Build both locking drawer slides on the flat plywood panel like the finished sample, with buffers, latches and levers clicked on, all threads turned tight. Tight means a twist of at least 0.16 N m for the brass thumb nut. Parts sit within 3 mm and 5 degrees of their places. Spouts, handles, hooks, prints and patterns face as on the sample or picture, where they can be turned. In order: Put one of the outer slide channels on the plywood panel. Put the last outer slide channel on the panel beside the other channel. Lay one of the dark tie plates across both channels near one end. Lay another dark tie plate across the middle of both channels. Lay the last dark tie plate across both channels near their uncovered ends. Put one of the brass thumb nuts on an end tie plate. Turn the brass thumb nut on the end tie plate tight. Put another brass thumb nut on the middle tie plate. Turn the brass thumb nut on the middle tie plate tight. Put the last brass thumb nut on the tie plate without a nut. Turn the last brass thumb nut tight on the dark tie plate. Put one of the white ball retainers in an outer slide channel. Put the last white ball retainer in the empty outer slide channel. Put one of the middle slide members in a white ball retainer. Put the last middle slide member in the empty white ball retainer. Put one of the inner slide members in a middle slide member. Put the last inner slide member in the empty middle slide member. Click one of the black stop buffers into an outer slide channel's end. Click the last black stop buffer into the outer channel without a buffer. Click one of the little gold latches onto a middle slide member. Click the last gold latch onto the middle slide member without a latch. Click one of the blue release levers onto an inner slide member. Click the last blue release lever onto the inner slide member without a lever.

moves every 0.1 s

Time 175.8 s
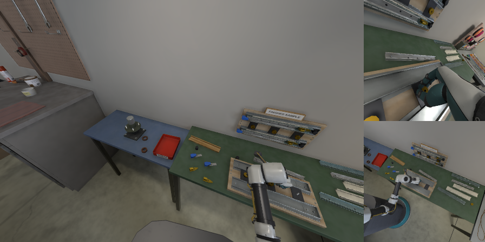C540 R614668320500600502596500527007t524539622i525554624m506568627r490543556l478541551e562639238

Rt497488501i500514500m500509499r500499502l500499501
Rt493481501i500519500m500511498r500497503l501497503
R503498494498501499500t493485502i500521500m500508499r500498506l500498505
Rt494491501i498513500m500499500r500499504l500499503
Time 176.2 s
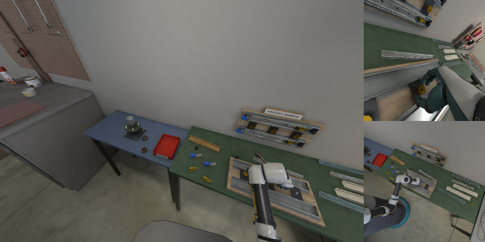C540 R615668319500600500597499526039t518522624i525575624m506578625r490540560l478539555e562639239

Ri499502501r500500503l500500502
Rt498500500i499497501r500500502l500501503
R498498501500495500500r500500502
R499499500500485500500r500500502
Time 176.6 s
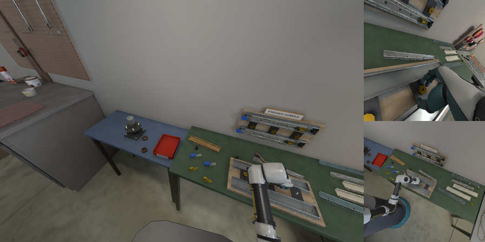C540 R614668319500600500595499530038t515521624i524574625m506573626r490540563l478540558e562639239

R500499499500471500500i500499500r500500502l501500502
R500499498500458500500r500500502
R499498499500449500500r500500502
R499498499500445500500l500499501
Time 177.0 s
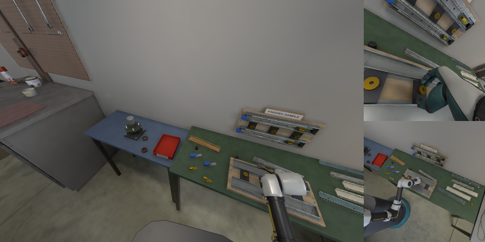C540 R615668319501600500564500577037t515521624i524573625m506573626r490540565l479540559e573637227

R498498500500444500500
R498498499500444501500
R499499499500447501500
R499499499500449501500t499497501
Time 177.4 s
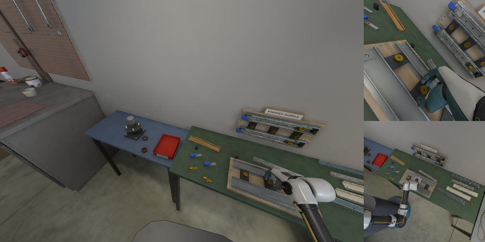C540 R614669319501600499496501600035t515523624i524573625m506573626r490540566l478539560e592626219

R499498500500450501500
R499498500500450501500
R500497501501449501500
R499498501501449501500t500501500
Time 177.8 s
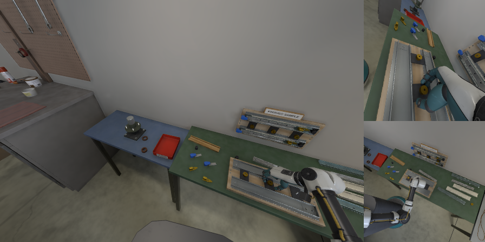C540 R614668319501600500435501576038t515520625i524573625m506573626r490540566l478539560e600620228

R498497501500452501500
R498498500500462500500
R498497500500475500500
R499498499500487500500
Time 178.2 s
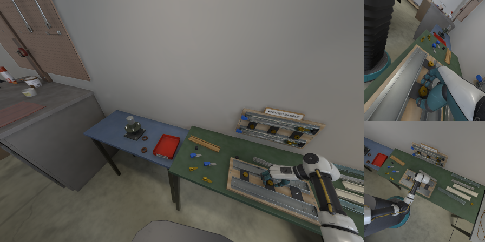C540 R614668319500600500408500539038t515521625i524573625m506573626r490540566l478539560e598618243

hold
hold
hold
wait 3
R499499500
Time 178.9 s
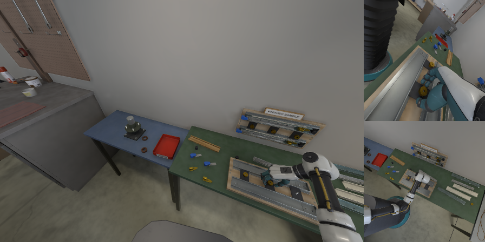C540 R614668319500600500407500537038t515521625i524573625m506573626r490540566l478539560e597618245

hold
hold
hold
Rt500506499i500495500m500494499
hold
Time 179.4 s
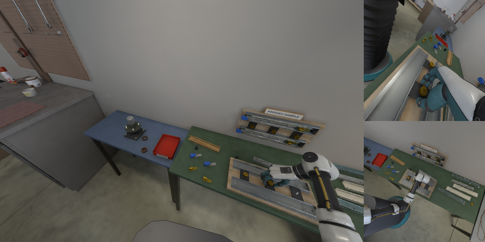C540 R614668319500600500407500537033t515523624i524571625m506571625r490540566l478539560e597618246

Rt500506500i500495500
Rt500504500i500495500m500496500
Rt500503500i500495500m500496500
Rt500504500i500495500
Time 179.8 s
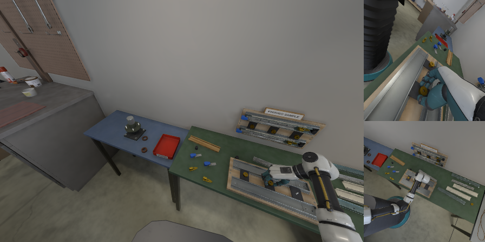C540 R614668319500600500407500537022t515528624i524565625m506565625r490540566l478539560e597618246

Rt500504500i500495500m500496500
Rt500501500i500495500m500496500
Rt500499500i500495500m500501500
Rt500505498i499498499m500498499
Rt502517495i498494497m500493497r500500498l501501498
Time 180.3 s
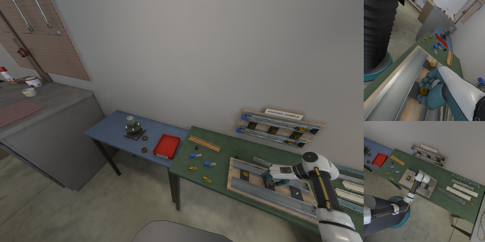C540 R614668319500600500407500537019t515529624i524560626m506564625r490540566l478539560e597618246

Rt502523493i498492497m500490497r500500497
R499498500500504500500t502520494i499491497l501500497
R498498500500512500500m500491496r500500497l501500497
R498498500500524500500r500500497
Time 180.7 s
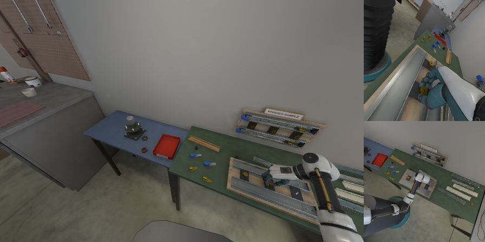C540 R614668319500600500408500540016t515531624i524561625m506564625r490540563l479539557e598618244

R499498499500535499500t502522492i498490496m499489495r500500497l500500498
R499498500500543499500t504524491i497490496m499487495r500500497l500500498
R499498500501547500500t507526490i497489496m499485494l500500498
R499498501501545500500t510526490r500501497l500501498
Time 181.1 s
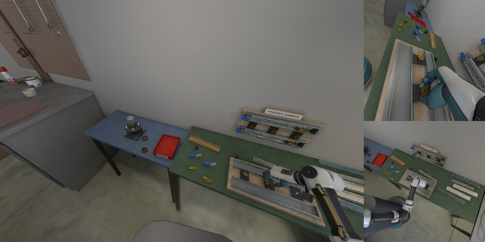C540 R614669319500600499443501582014t507533623i524558624m507565625r490540559l479540554e600620228

R500498502501541500500t514526490m499484493l500501498
R501498502500535499500t518525490l500501498
R502497502500527499500t521526490i498494497m498483492r499501499
R504498502500518499500t513525490i498496498m498481492l500501499
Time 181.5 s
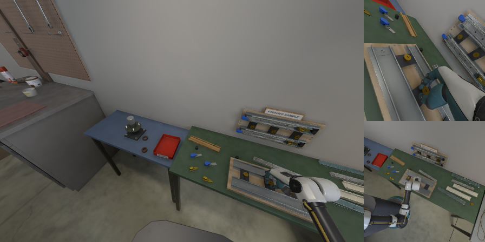C540 R613668319499600500487500599006t519539622i523553623m507566626r490541557l479541552e596623219

R506498502500509499500t501519492i499495498m498479490r499501499l500501499
Rt495513494i498492497m500485494r500501499
Rt494508497i499490497r500502499
R505499496499501498500
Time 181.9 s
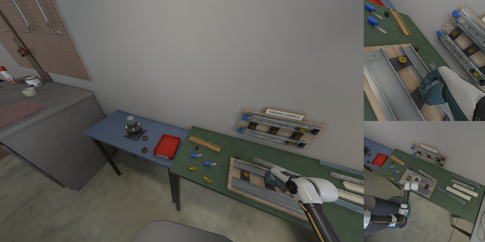C540 R613668320499600501494499600000t525550618i523556624m507561625r490542556l478542551e595624218

Rt494509496m499487494
Rt493510496i498487495m498486494
Rt495509496
Rt494502499i498492497m499491496r500499502l500499501
Rt491485504i499504499m500502498r500496504l501498503
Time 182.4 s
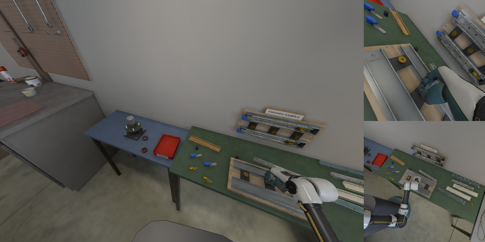C540 R613668320499600501495499600000t526550618i524558625m506562625r490542557l478541552e595625218

Rt490472506i500513500m500510500r500498508l501498504
R504500496t489471506i501514500m500512500r500499505l501498507
Rt487467506i500511501r500500503
Rt485469504m500504500r500500502
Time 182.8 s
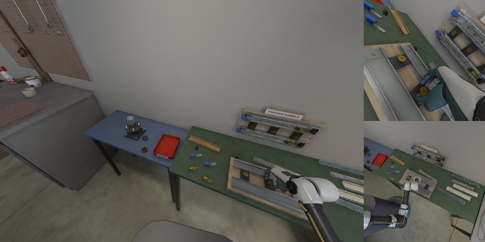C540 R614667320500600501495499600028t520529623i525571625m506573625r490540563l479539558e596624219

Rt491484501r500500502
Rt499496501r500500502
Rr500500502
R498499499499499500500t503500501
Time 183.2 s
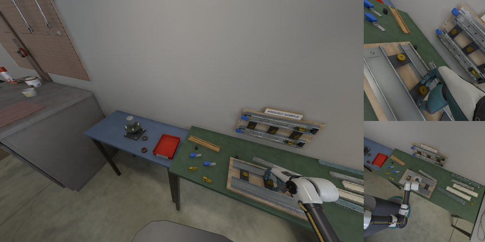C540 R614668320500600500495500600040t511518624i524573626m506573625r490540565l479539559e594624219

R498499499500493500500t504500500
R499499499500485500500t504500500
R500500499500473500500t504500500
R500499500499461500500t503500500
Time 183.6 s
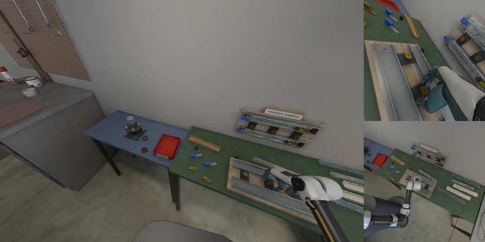C540 R614669319500600500470500595038t516520624i524573626m506573625r490540566l479539559e598622221

R500498501500454500500
R499497501500452500500t499501500
R498498501501454500500
R498498501500458500500
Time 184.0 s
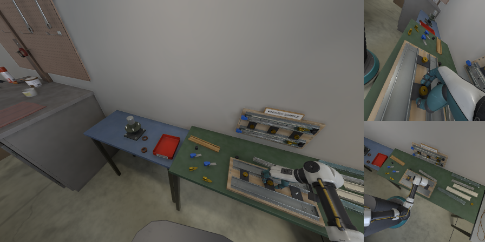C540 R614669319501600500419500559038t516520624i524573626m506573625r490540566l479539559e599619235

R498498500500469500500
R498498499500480500500
R499498499500490500500
hold
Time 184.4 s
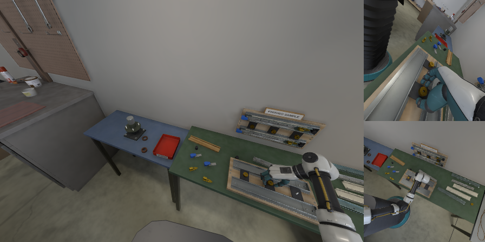C540 R614668319500600500407500537038t515520624i524573626m506573625r490540566l479539559e597618245

hold
hold
Rt500505500i500494500m500496500
hold
Rt500505500i500494500m500496500
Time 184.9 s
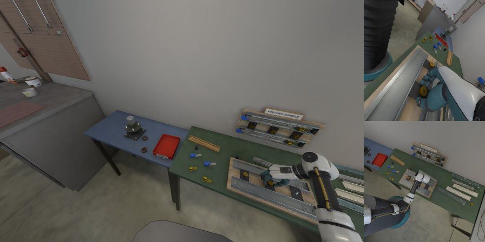C540 R614668319500600500407500538033t515522624i524570626m506572625r490540566l479539559e597618246

Rt500504500i500494500m500496500
Rt500504500i500494500m500496500
Rt500504500i500494500m500496500
Rt500504500i500493499m500496500
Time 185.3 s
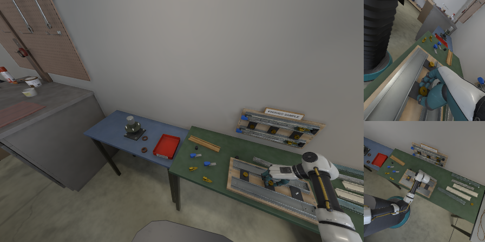C540 R614668319500600500407500538022t515528624i524562626m506567625r490540566l479539559e597618246

Rt499504500i500493500m500496501
R499498499t499499500i499499500m500496501
Ri499500499m500495500
Rt501511497i498493497m500496498r500500499
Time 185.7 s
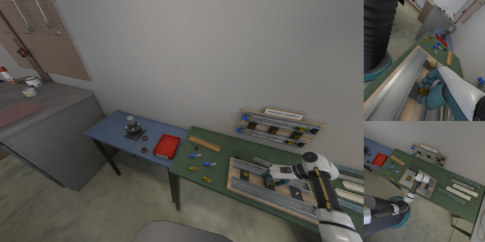C540 R614668319500600500407500538019t515527625i524560626m506563626r490540566l479539559e597618245

Rt502522493i498488496m500492496r500500497l500501498
R500499499500501500500t503529489i497484494m499488493l501500497
R499498499500508500500t502521493i498488496m499491495r500500497
R499498499500517500500t501520494r500500497l501501498
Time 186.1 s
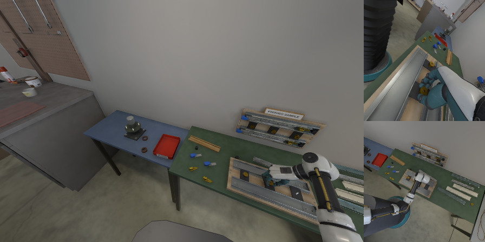C540 R614668319500600500409500541015t515531624i524559626m506563625r490540563l479539557e598618244

R499498500500530499500t502522492i498487495m500489495r500500497l501500498
R500498500500539499500t504525491i497486495m500487495r500500497l500500498
R500498500500545500500t506527489i496485494m500485493r500500497l500500498
R500498500501547500500l500500498
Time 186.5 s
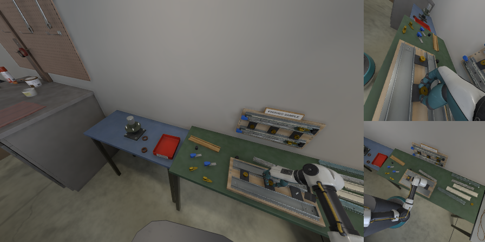C540 R614669319500600499437501578013t509532623i525556625m507564625r490540560l479539554e600620230

R500498501501544499500t512526490m499484493r500501497l500501498
R501498501501539499500t515526491l500501498
R502498502501531499500t519525491m498481492
R504498502500523499500t515526490i498492496r499501499l500501499
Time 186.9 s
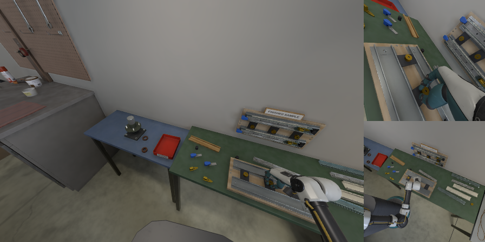C540 R613669319499600500483500599010t512533624i523552624m508566626r490541557l479540552e597623219

R505498502500513499500
Rt499519493i499493498m497478490r500502499l500501499
Rt496518492i498491497m497485494
R506498498499501498500t496518492i497489496m497486494r500502499
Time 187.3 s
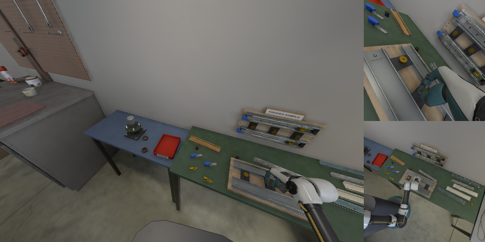C540 R613668320499600501494499600000t523542622i523552624m509562625r490542556l478541551e596624218

Rt496519491i497488495m497485493
R506499498
hold
Rt495512495i498490496m499486494r500500501l500500501
Rt494499500i500500499m499495497r500499502l501499503
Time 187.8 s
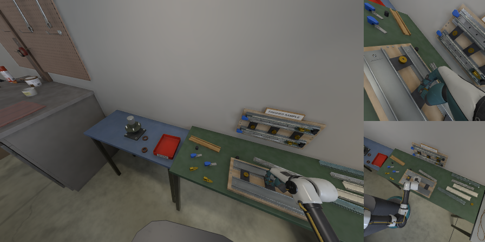C540 R613668320499600501494499600000t523546620i523553625m507562626r490543556l478542551e595625218

Rt492482503i500513500m500506499r500499505l501498507
Rt491475504i500515500m499510499r500498505l500498505
Rt490473505i500514500m500511500l500499503
Rt487470504i500510500m500507500r500500502l500500502
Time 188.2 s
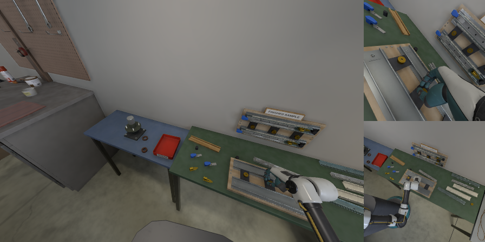C540 R614668320499600501495499600013t526541620i524568625m506571625r490541561l478539556e595625219

Rt485468504m500502500r500500502
Rt482465503
Rt492489500r500500502l500500502
Rt500497500r500500502
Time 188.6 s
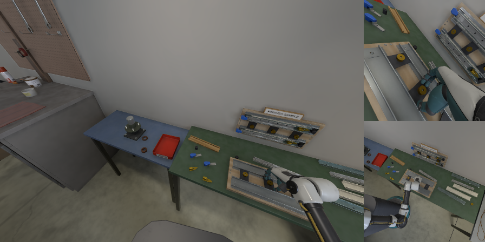C540 R614668320500600501495499600042t510516624i524573625m506573625r490541563l478540558e595624219

R497500499500496500500t503500501l501500501
R497500499500490500500t504500501
R498500499499479500500t505501501r500499501
R499499499499466500500t505501501
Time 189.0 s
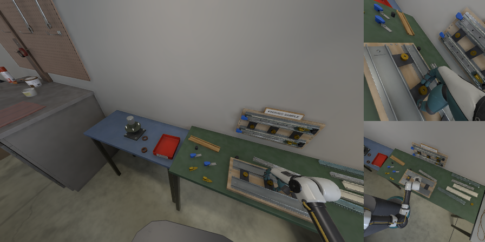C540 R614668319500600500482500598040t512518624i524573625m506573625r490541565l479540559e597623220

R500499500500457500500t505501501r500499501
R500498501501452500500t503501501
R499497501500453500500t500502500
R498497501500456500500
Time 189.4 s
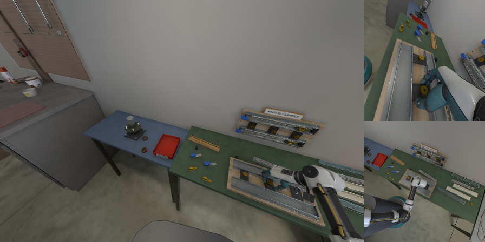C540 R614669319501600500429501571039t516519625i524573625m506573625r490540566l479540559e600619232

R498497501500463500500t499502499
R498498500500474500500
R499498499500485500500
hold
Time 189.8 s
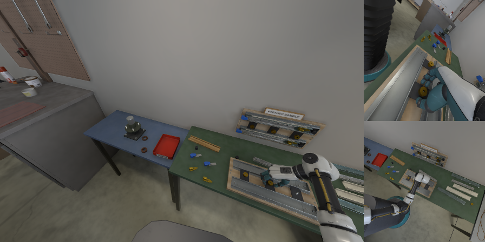C540 R614668319500600500409500540037t516521624i524573625m506573625r490540566l479540559e597618244

R499498499500498500500
hold
hold
Rt499504500i500496500m500496500
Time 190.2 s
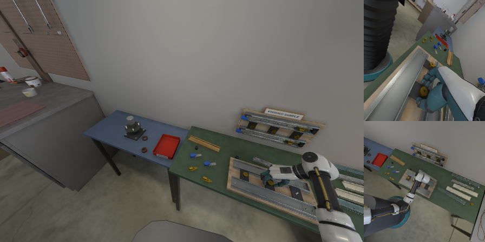C540 R614668319500600500407500537037t516521624i524573625m506573625r490540566l479540559e597618246

hold
Ri500496500m500496500
Rt500504500i500496500m500496500
Ri500496500m500496500
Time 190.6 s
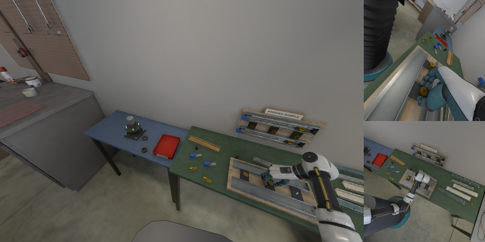C540 R614668319500600500407500537027t515526624i524567625m506568625r490540566l479540559e597618245

Rt500503500i500496500m500496500
Rt500504500i500496500m500496500
Ri500496500m500496500
Rt500504500i500496500m500496500
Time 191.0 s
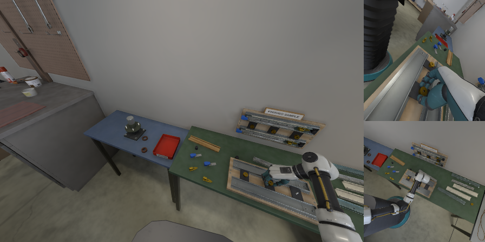C540 R614668319500600500407500537020t515529624i524563625m506564625r490540566l479540559e597618245

Rt500499500i500495500m500501500
Ri500495500
Rt500501500i500499500m500499500
Rt501512497i499496498m500494498r500500499
Rt502521494i498492497m500490497r500500497l500500497
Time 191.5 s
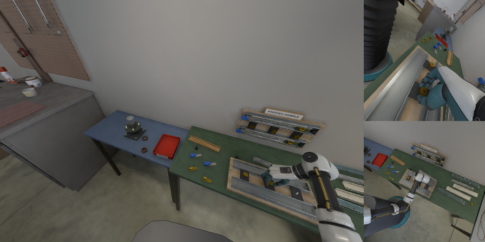C540 R614668319500600500407500537018t515529624i524560625m506563625r490540566l479540559e597618245

R499498499500501500500t502518495
R499498500500508500500t502520494i499491497m499490496r500500497
R499498500500517500500r500500497l501501498
R499498499500530499500t502521492i498490496m499489495l501501498
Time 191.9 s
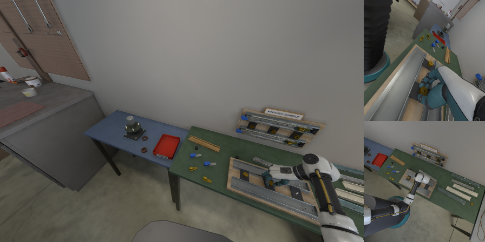C540 R614668319500600500410500543016t515531624i524559625m506563625r490540562l479540556e598619242

R500499500500540499500t503524491i498490496m499488495r500500497l501501498
R500498500500546500500t505526490i497489496m499485494r500500497l500500498
R500498500501546500500t508526490m500484493l500500498
R500498501501543500500t511525491i497489496r500501497l500500498
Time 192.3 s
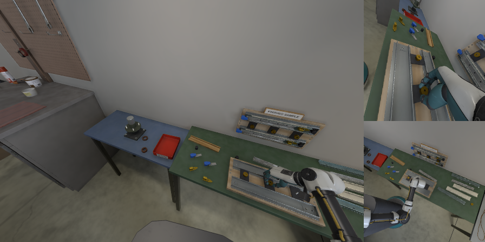C540 R614669319500600499450500586013t506533623i524557624m506565626r490540559l479541553e600620226

R501498502501539499500t515525491m500483492l500501498
R502498502500531499500t518525491i498492497m498481492
R503498502500523498500
R504498502500513499500t510524490i498497498m498480490r499501499
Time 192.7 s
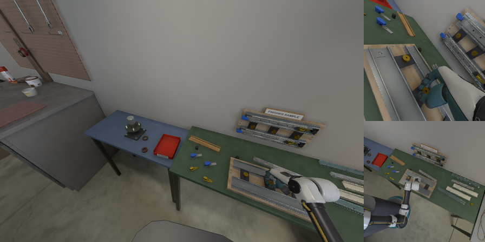C540 R613668319499600500490499599004t520539622i523551623m506565626r491541557l479541552e596624219

R506498501t499518492i499495498m499477489
Rt496516493i498492497m499484493r499502499
hold
Ri498490496
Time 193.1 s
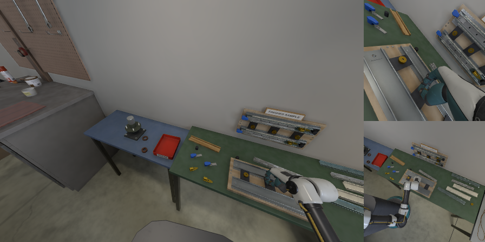C540 R613668320499600501494499600000t525548619i523555624m508561625r490542556l478542551e595624218

Rt495508496i499491496m499487494
Rt493495501i500500499m500496497r500499502l501499502
Rt491479505i501512500m500507499r500498506l501498505
Rt490472506i501516501m500511500r501497507l501498507
